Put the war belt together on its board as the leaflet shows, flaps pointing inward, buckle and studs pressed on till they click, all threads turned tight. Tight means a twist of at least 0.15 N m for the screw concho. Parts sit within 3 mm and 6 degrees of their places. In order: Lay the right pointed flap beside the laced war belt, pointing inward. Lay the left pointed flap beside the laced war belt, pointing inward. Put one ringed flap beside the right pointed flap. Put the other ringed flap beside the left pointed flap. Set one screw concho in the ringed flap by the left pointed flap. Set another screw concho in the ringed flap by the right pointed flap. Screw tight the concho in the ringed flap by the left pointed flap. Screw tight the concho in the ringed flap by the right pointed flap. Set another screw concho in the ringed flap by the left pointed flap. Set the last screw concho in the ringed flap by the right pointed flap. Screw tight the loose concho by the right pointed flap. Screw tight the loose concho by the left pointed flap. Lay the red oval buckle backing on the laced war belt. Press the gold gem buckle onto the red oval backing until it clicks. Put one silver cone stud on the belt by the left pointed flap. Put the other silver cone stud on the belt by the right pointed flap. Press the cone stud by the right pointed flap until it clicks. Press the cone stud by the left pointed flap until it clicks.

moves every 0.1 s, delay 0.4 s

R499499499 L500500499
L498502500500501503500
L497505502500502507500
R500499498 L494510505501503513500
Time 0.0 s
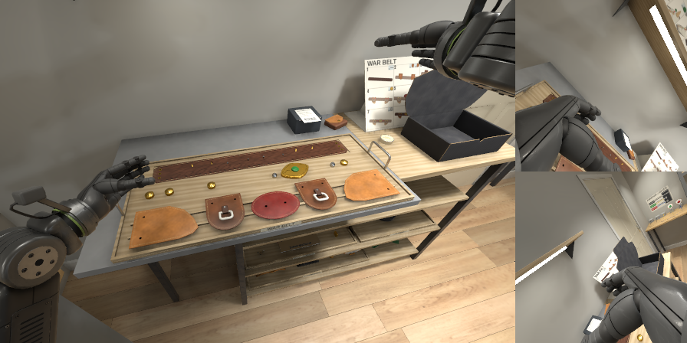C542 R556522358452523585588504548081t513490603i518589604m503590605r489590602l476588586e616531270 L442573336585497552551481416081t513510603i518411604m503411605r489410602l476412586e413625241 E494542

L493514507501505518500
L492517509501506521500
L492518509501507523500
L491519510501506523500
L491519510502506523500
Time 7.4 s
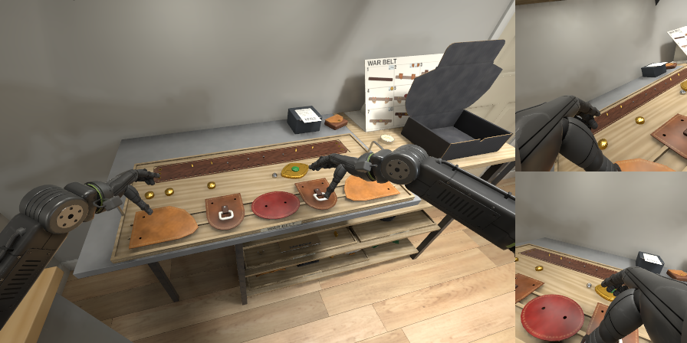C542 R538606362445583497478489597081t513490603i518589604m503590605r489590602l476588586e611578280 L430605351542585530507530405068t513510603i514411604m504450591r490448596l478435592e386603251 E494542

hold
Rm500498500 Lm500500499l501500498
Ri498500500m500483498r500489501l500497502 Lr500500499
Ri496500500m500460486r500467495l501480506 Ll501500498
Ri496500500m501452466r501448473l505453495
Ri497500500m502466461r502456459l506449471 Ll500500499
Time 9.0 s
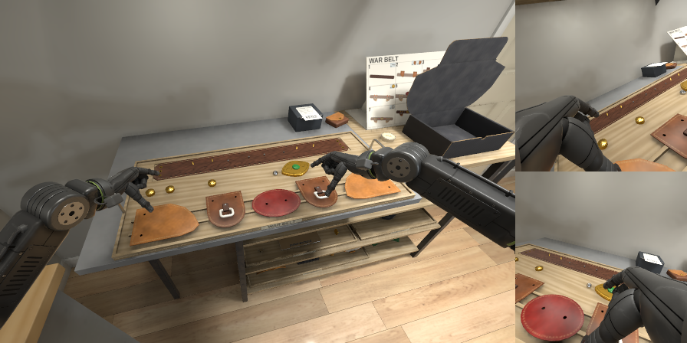C544 R540605362445583498480489597061t513489603i513589604m505537562r492534556l482533550e612577278 L432605353543585530505530405061t513511603i513411604m505463562r492466555l482467550e387602253 E495544

Rr500500499
hold
hold
hold
hold
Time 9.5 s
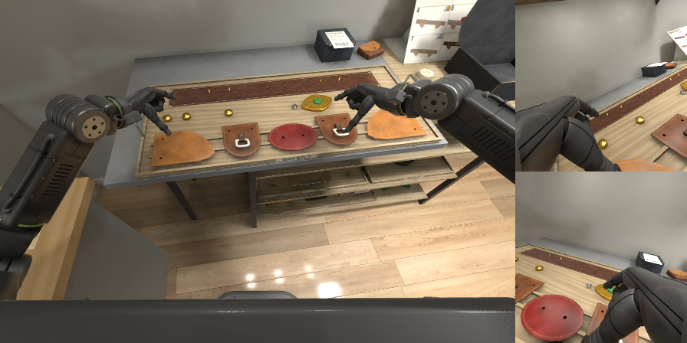C558 R550601361445583503488489599061t513489603i513589604m505537562r492533556l483532550e615573272 L442601361545585526498530405061t513511603i513411604m505463562r492466555l482467550e389599265 E500558

R500499498
R500496498e500496501 L500495499e500496501
R500489498e499489501 L500489499e500489501
R500482499e499483501 L500482499e500482500
R500480499e499481501 L500481498e501481500
R500485499e499486501 L500485498e501486500
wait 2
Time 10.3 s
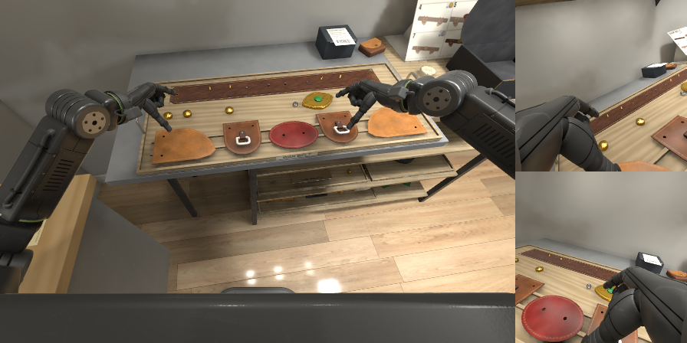C558 R551601361445583503488489599061t513489603i513589604m505537562r492533555l483532550e616573271 L442601361545585526498530405061t513511603i513411604m505463562r492466555l482467550e389598265 E500558

hold
hold
B503498501
B511492504
R500500500500499500500 L500500500 B521485507
B530478510
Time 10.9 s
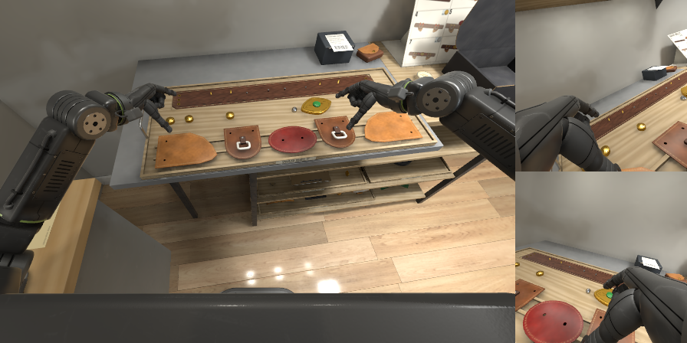C558 R551601361445583503488489599061t513489603i513589604m505537562r492533555l483532550e616573271 L442601361545585526498530405061t513511603i513411604m505463562r492466555l482467550e389599265 E500558

B538472513
B545468515
B549465516
B551464517
R500499498 B552463518
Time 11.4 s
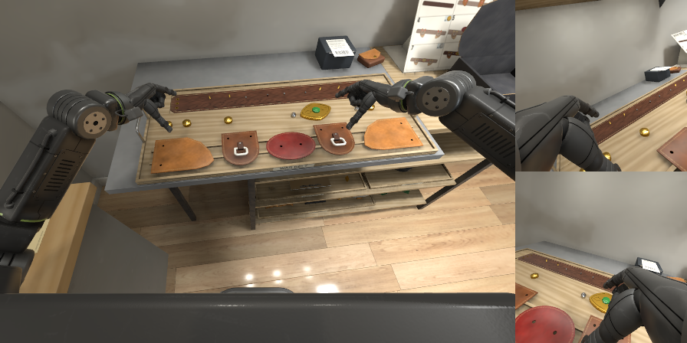C558 R551601362445583503487488598061t513489603i513589604m505537562r492533555l483532550e618574276 L443601361545585526498530405061t513511603i513411604m505463562r492466555l482467550e391599268 E500558

B551464517
B547467516
B542471514
B535475512
B526481509
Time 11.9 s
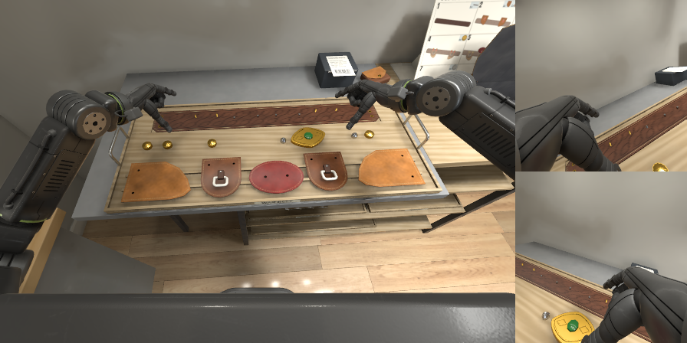C558 R551601361445583502487489598061t513489603i513589604m505537562r492533555l483532550e617573275 L442601361545585526498530405061t513511603i513411604m505463562r492466555l482467550e390599267 E500558

L498499497 B516488506
hold
hold
hold
hold
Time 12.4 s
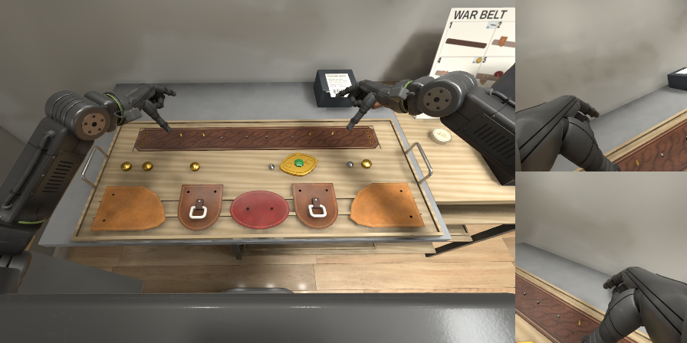C558 R550602360444583502487489598061t513489603i513589604m505537562r492533555l483532550e615573271 L442601360545586526498530405061t513511603i513411604m505463562r492466555l482467550e388598263 E500558

hold
hold
hold
hold
hold
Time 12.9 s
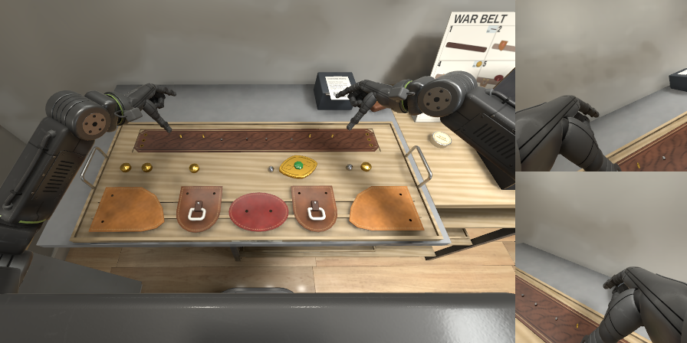C558 R551601361445583502487488598061t513489603i513589604m505537562r492533555l483532550e616573272 L442601361545585526498530405061t513511603i513411604m505463562r492466555l482467550e389599266 E500558

hold
hold
hold
hold
R493506493499500501500
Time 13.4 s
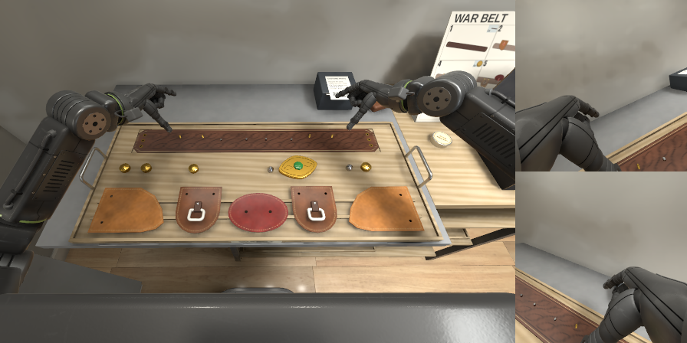C558 R551601361445583502487488598061t513489603i513589604m505537562r492533555l483532550e616573272 L442601361545585526498530405061t513511603i513411604m505463562r492466555l482467550e389599265 E500558

R485513487498499501500
R476522480497498502500
R469528475496498502500
R466532472495498502500
R464534470495497503500
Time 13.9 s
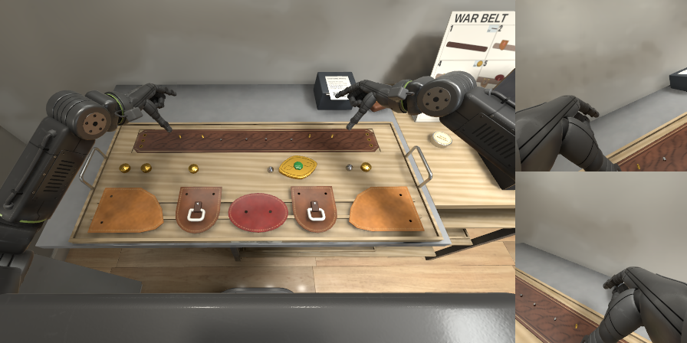C558 R550602360444583502487489599061t513489603i513589604m505537562r492533555l483532550e615574271 L442601361545585526498530405061t513511603i513411604m505463562r492466555l482467550e389599265 E500558

R463534470495497503500
R464533470495497503500
R468530473495498503500
R474524478496498502500
R483516485
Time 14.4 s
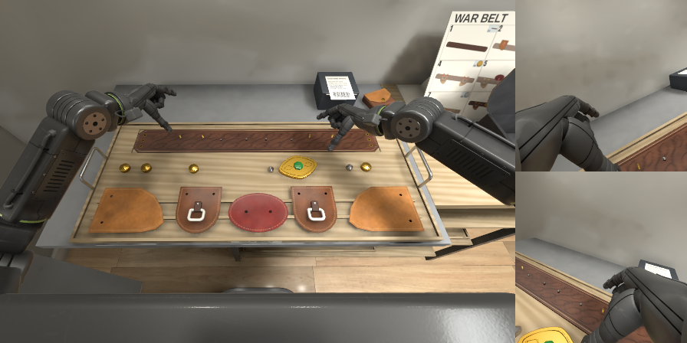C558 R537615350442581495484495599061t513489603i513589604m505537562r492533555l483532550e613580270 L442601361545585526498530405061t513511603i513411604m505463562r492466555l482467550e389599265 E500558

hold
hold
hold
hold
R500508500
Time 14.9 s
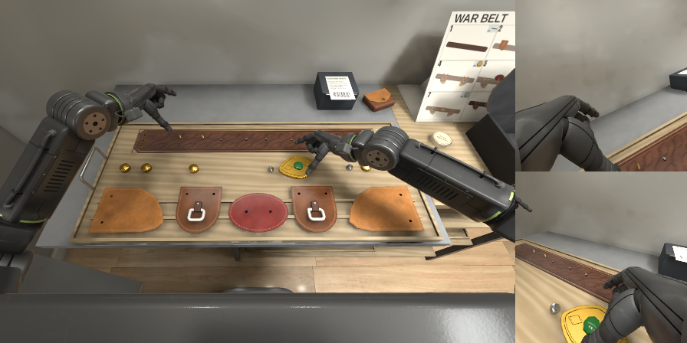C558 R526625341440579489482499598061t513489603i513589604m505537562r492533555l483532550e611586270 L442601361545585526498530405061t513511603i513411604m505463562r492466555l482467550e389599265 E500558

R500517500
R500520500
R501518499
R501515499
R501512499
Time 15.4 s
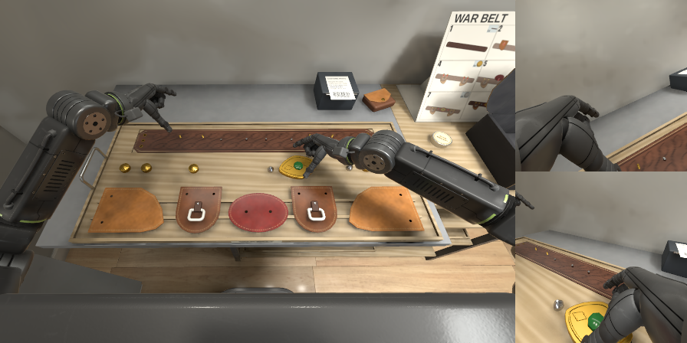C558 R525628341440579489481500598061t513489603i513589604m505537562r492533555l483532550e610587270 L442601361545585526498530405061t513511603i513411604m505463562r492466555l482467550e389599265 E500558

R500508499
hold
hold
R500501499499500500500t500503501i500498501r500501500
Rt500505501i500496501
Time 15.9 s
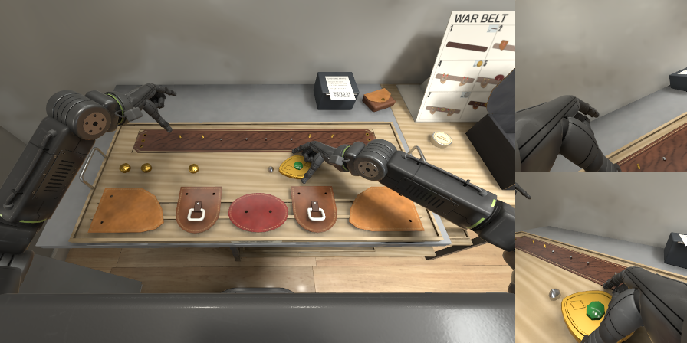C558 R526634341439579489481500598061t513489603i513589604m505537562r492533555l483532550e609590269 L442601361545585526498530405061t513511603i513411604m505463562r492466555l482467550e389599265 E500558

hold
Rt500505501i500495501
Rt500506500
Rt500506501i500498500
Rt500518502i500486502m500500498r500500499l500500499
Rt501530501i501474501m500500497r500500497l500500498
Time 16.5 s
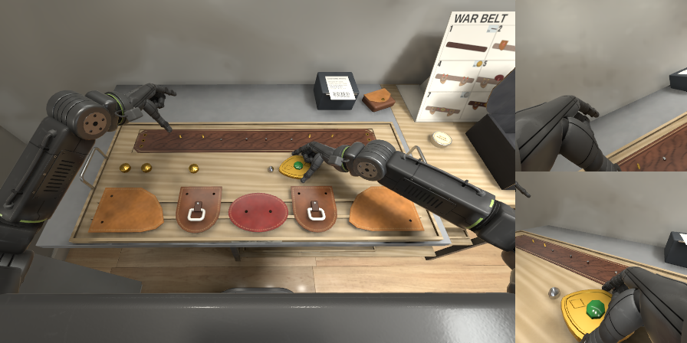C558 R526634341440579489481500598053t513494604i513583606m505537562r492534555l483532550e609590270 L442601361545585526498530405061t513511603i513411604m505463562r492466555l482467550e389599265 E500558

Rt502534500i501470500
Rt502535500i501472500m500500497l501500498
Ri501474500r500500498l501500498
Rt502535500m500500497r500500498
Ri500475500r500500498l500500498
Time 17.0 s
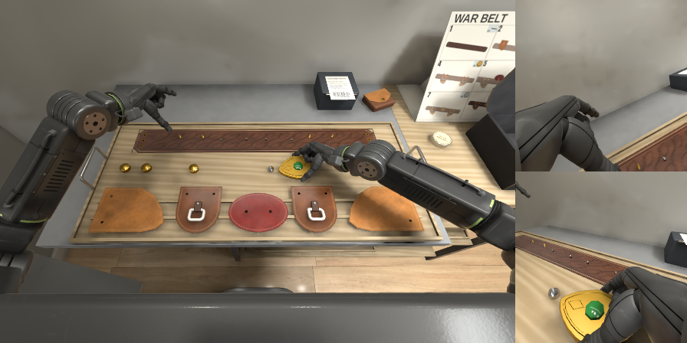C558 R526634341439579489481500598050t513494604i514577607m505537559r492534552l483532548e609590269 L442601361545585526498530405061t513511603i513411604m505463562r492466555l482467550e389599265 E500558

hold
Rm500500498r500500498l500500498
R500498498
R500492498
R492485498500501500500m500500498r500501499l500501499
R479480499500503500500
R462481499500505500500
R448487499500507500500
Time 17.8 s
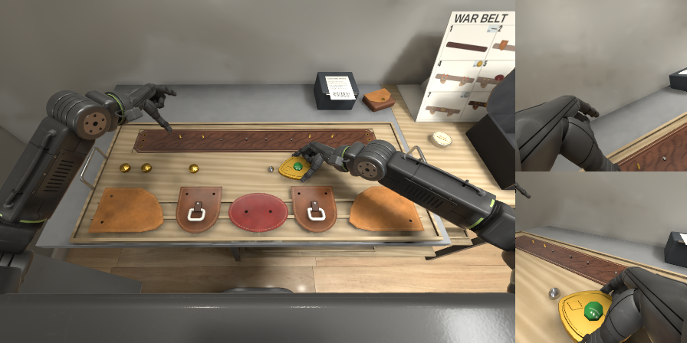C558 R526633341439579489481500598050t513494604i513577607m505537555r492533549l482532545e609590269 L442601361545585526498530405061t513511603i513411604m505463562r492466555l482467550e389599265 E500558

R439493498500508500500i501476500m500501499r499501499l500501499e457534520
R435496498500509500500
R435499498500509500500
R437502498501509500500
R449508497501507500500
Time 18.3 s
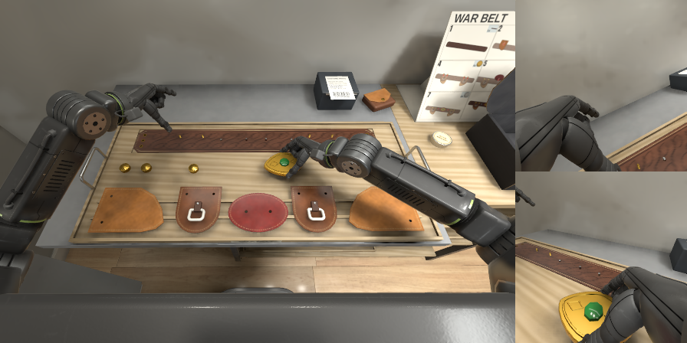C558 R510628341439579492488501599050t513494604i512577607m505537553r492534548l482534544e600597274 L442601361545585526498530405061t513511603i513411604m505463562r492466555l482467550e389599265 E500558

R468515497
R485519498
R495516499t500536500i502477500r500501499l500501500
R500510499t500518502i501488501r500501500
Rt501500500i500501500r500499500l500499500
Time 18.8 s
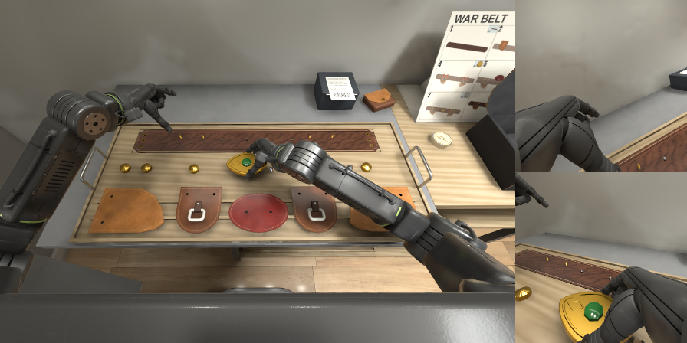C558 R488630341439579499499500600050t513494604i512577607m505538552r491535547l482534543e580610279 L443601361545585526498530405061t513511603i513411604m505463562r492466555l482467550e389599265 E500558

Rt501499500r500499500l500499500
Rt501499500i499502499
Rt500499500
Rt500499500i499502500
Rt500499499
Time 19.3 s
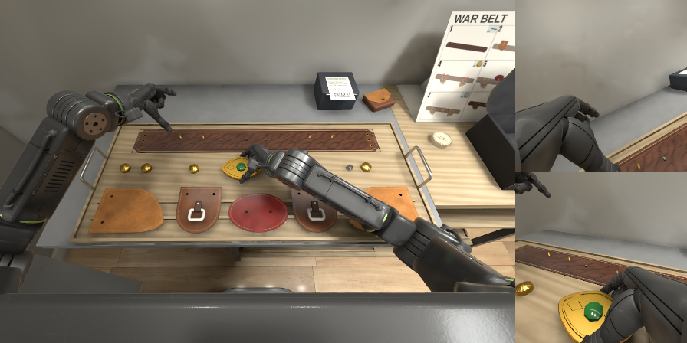C558 R486634341439579500499500600054t513492604i513579607m505538552r491535547l481534543e578611278 L442601361545585526498530405061t513511603i513411604m505463562r492466555l482467550e389599265 E500558

Ri499503499
hold
Rt500499500
hold
Rt500500501
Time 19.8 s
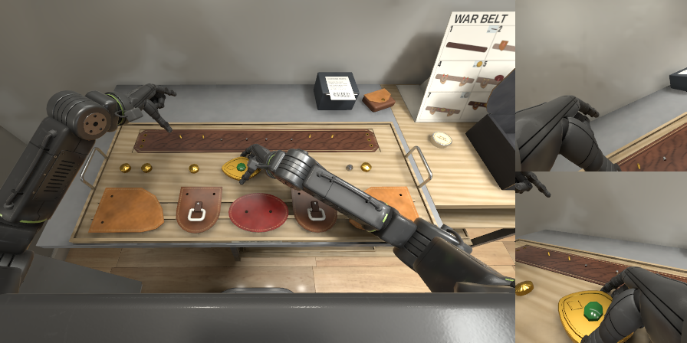C558 R486634341439579500499500600056t514490603i513580606m505538552r491535547l481534543e578611278 L442601361545585526498530405061t513511603i513411604m505463562r492466555l482467550e389599265 E500558

Ri498502499
hold
Ri498500499
Ri499498499
Ri499496500
Ri499493501
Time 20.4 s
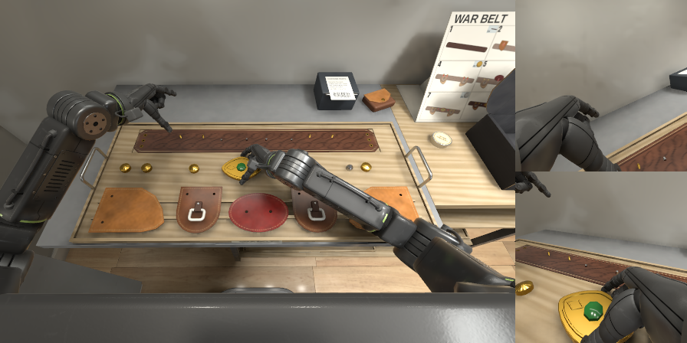C558 R486634341439579500499500600057t514489603i512581606m505538552r491535547l481534543e578611278 L443601361545585526498530405061t513511603i513411604m505463562r492466555l482467550e389599265 E500558

Ri499491502
Ri499488502
R500501498i500488501
Ri499489501
hold
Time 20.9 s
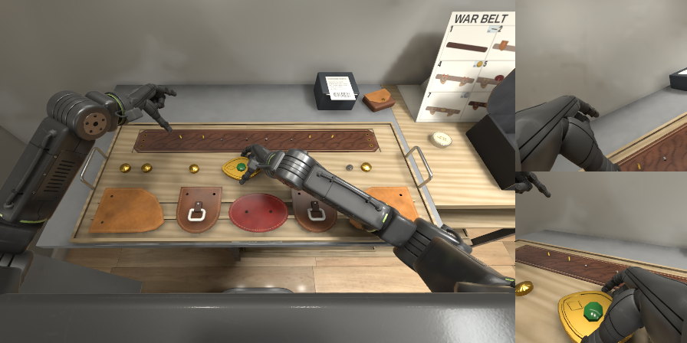C558 R486634341439579500499500600057t514489603i512579606m505538552r491535547l481534543e578611278 L443601361545585526498530405061t513511603i513411604m505463562r492466555l482467550e389599265 E500558

hold
hold
Rt499502501
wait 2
Rt500503501
hold
Ri500492500
Rt500503501
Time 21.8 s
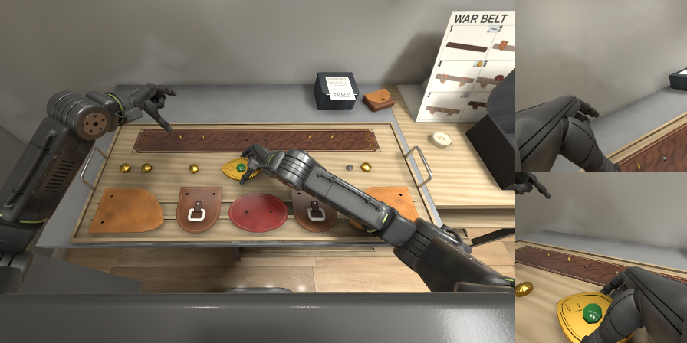C558 R486634341439579500499499600054t513489603i512575607m505538552r491535547l481534543e578612278 L442601361545585526498530405061t513511603i513411604m505463562r492466555l482467550e389599265 E500558

hold
hold
hold
Rt500504501
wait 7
Rt500504501
Rt500505501
Ri499492500
Rt500505501
Rt500505501
Rt500506501
Rt501506501
hold
Rt500504501
Rt500503500
Rt500502500
hold
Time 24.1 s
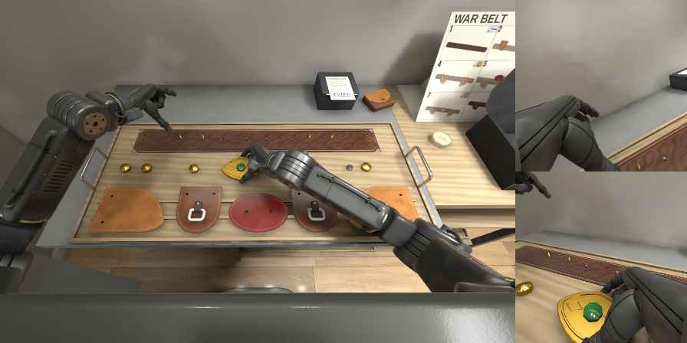C558 R486634341439579500499499600052t514492603i512575606m505538552r491535547l481534543e578612278 L442601361545585526498530405061t513511603i513411604m505463562r492466555l482467550e389599265 E500558

Rt499502500
hold
hold
hold
Rt500503501
hold
